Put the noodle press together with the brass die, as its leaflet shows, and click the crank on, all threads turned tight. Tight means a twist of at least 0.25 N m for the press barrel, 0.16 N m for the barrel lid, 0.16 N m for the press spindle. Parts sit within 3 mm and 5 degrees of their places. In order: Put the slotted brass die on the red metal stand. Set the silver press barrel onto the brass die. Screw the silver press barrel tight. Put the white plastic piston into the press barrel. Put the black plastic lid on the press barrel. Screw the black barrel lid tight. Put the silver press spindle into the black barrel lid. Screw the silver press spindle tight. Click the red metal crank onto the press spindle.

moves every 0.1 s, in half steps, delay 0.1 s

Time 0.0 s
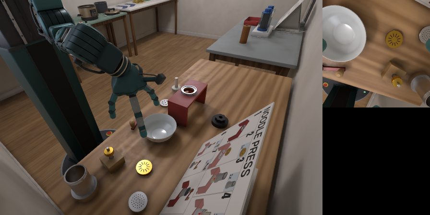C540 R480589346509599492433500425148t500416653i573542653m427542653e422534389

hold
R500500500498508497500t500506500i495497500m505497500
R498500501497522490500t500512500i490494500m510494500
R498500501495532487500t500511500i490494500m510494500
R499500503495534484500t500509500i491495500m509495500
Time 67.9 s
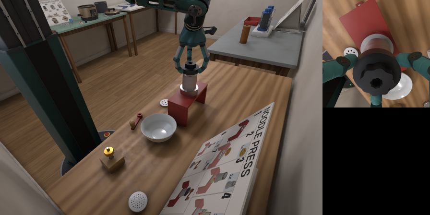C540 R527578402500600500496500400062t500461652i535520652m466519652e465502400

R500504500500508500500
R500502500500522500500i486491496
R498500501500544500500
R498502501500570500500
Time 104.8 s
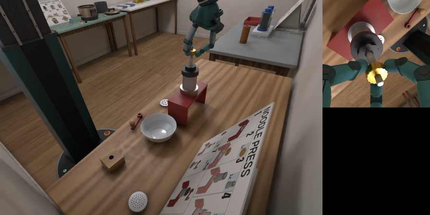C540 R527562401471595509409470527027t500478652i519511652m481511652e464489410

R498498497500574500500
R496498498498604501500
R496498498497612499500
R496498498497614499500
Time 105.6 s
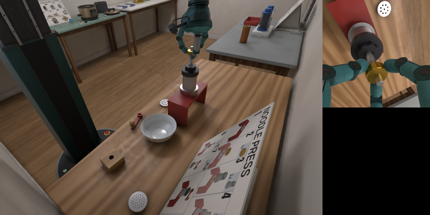C540 R527562401500596529505471596027t500478652i518511652m481511652e463491410

R495498503498612501500
R498498504498612501500
R498498504498612501500
R498498504498612501500
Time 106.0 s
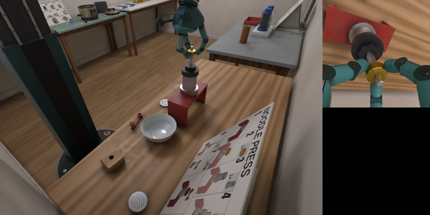C540 R527562401523596515581472551027t500478652i518511652m481511652e463490410

R499498506498612501500
R501498504498614501500
R501498504498614501500
R502498503499612498500
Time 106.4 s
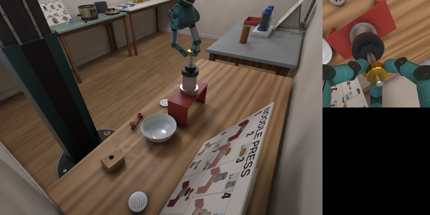C540 R527562401526596495595473483027t500478652i518511652m481511652e464489410

R502498503499612498500
R504498502498612501500
R504500502498612501500
R503500501497612499500
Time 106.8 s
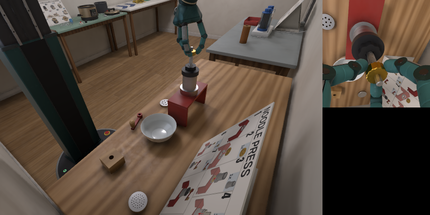C540 R527562402513596475550472418027t500478652i518511652m481511652e464488410

R504498499499614498500
R503498498499612498500
R503498498498612501500
R503498498498614501500
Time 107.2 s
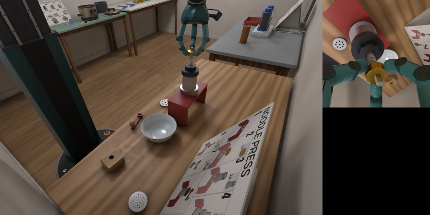C540 R527562402490596473471471409027t500478652i518511652m481511652e464489410

R502498496497612499500
R501498497497612499500
R501498497497612499500
R501498497497582499500
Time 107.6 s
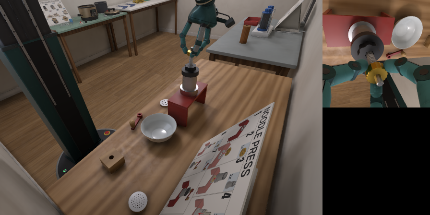C540 R527563401472595489412470462027t500478652i518511652m481511652e464489410

R500498500500536500500i482489490m517489490
R500498500500510500500i482489490m517489490
Ri482489490m517489491
Rt500514494i483489491m516489491
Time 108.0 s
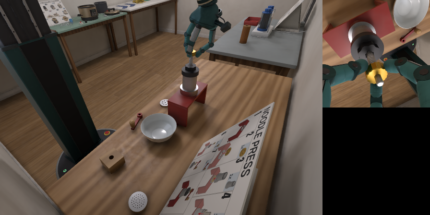C540 R527563401470595500405470498027t500478652i518511652m481511652e464489410

R500498500500498500500t500507497i492495496m508495496
R500498500500496500500t500499500i499500500m501500500
R498498501500492500500i501500500m499500500
R498498501500488500500t500499500i501501500m499501500
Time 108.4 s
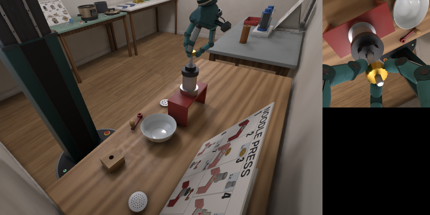C540 R527563401470595499405470497029t500477652i519511652m480511652e464489410

R499500503500474500500t500498499i501501499m499501499
R499500503500452500500t500497500i502501500m497501500
R498500504500426500500t500496500i505503500m496502500
R497500502502404499500
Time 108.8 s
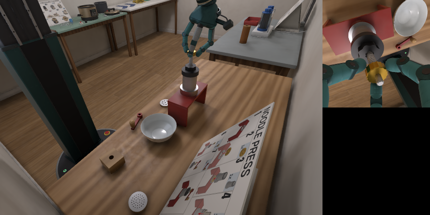C540 R527562401471596493408470476034t500474652i521512652m479512652e463490410

R497500502502390499500
R497500502502386499500
R494500502500384500500m499501500
R496500501500384500500
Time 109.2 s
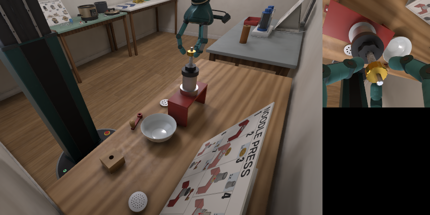C540 R527562402488596474461471412041t500471652i526515653m475514652e462492410

R496500501500386500500
R496498498501386502500
R495500496501386502500
R498498497500386500500
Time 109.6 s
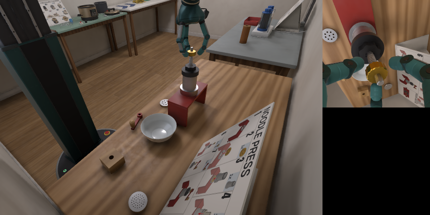C540 R527563402510596473532471410042t500471652i526515653m475515652e462492410

R496502498500386500500
R496500498500386500500
R498500497500386500500
R501500497498386501500
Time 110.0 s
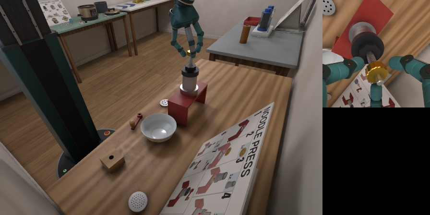C540 R526563401528596493593471476042t500471652i526515653m475515652e462493410

R502498496498384501500
R503498498500384500500
R502500499500386500500
R502500499500386500500
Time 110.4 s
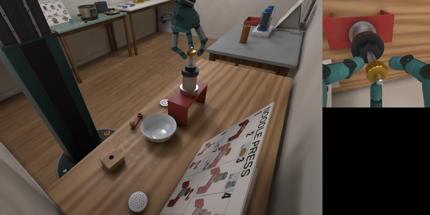C540 R527562401525596514583471547042t500471652i526515653m475515652e462492410

R502500499500386500500
R504500499498386501500
R504502499498386501500
R504500502500386500500
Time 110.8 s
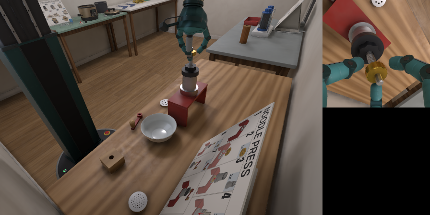C540 R527562401502596529508471596042t500471652i526515653m475515652e463491410

R504500502502386499500
R504500502501384497500
R504500502499384498500
R502500503500386500500
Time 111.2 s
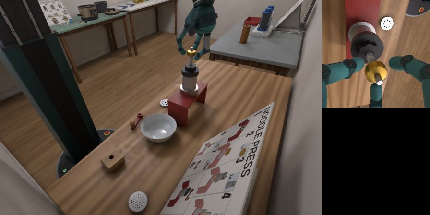C540 R527562401480596520432471567042t500471652i526515653m475515652e462492410

R501500502500416500500
R502500499499462498500
hold
hold
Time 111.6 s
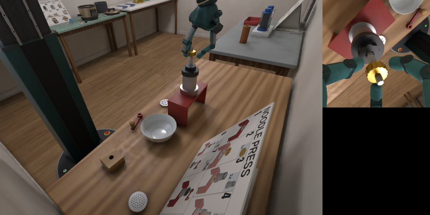C540 R528562401473596508408472527042t500471652i526515653m475515652e462492410

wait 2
Rt500503500i497498500m503499500
Rt500504500i495497500m504498500
Rt500504500m504498500
Rt500504500i495497500m504498500
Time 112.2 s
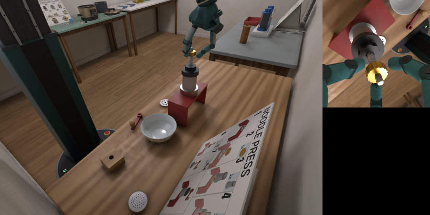C540 R527562401473596508408472527035t500474652i522513653m477513652e462492410

Rt500504500i495497500m504498500
Rt500504500i498499500m504498500
Rt500501500i498499499m501500500
Rt500506497i491495495m508496496
Rt500511495i484491492m514492493
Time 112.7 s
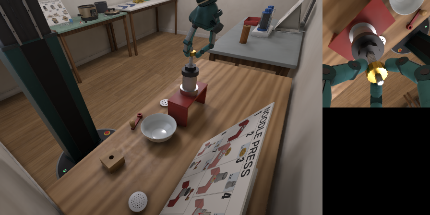C540 R527562401473596508408472527030t500477653i520512653m480512653e462492410

hold
R500500500500512500500
R497500499500552500500
R496500498500592500500m512493494
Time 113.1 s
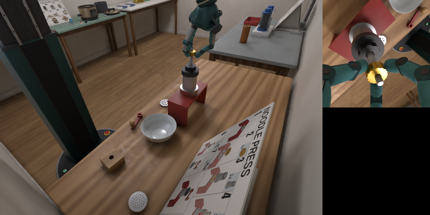C540 R527563401475596512414472542027t500478652i519511652m481511652e462492410

R495500496500610500500t500511496m513493494
R496500498500612500500t500512495i483490492m515491493
R494500499500612500500t500514494i481489490m517490491
R494500499500614500500m518490490
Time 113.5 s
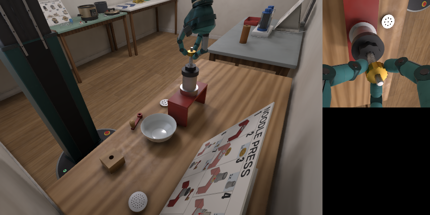C540 R527563401490596527464472589027t500478652i519511652m481511652e462493410

R496500501501614502500
R495500503501612502500
R495500503500612500500
R495500503500612500500
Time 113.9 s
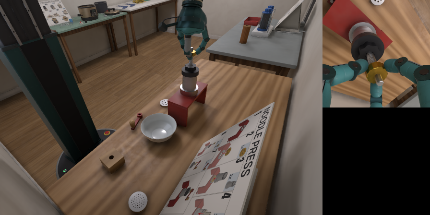C540 R527563401514596525544471585027t500478652i519511652m481511652e462492410

R498500504501612502500
R499500506501612502500
R499500506500612500500
R501500504500612500500
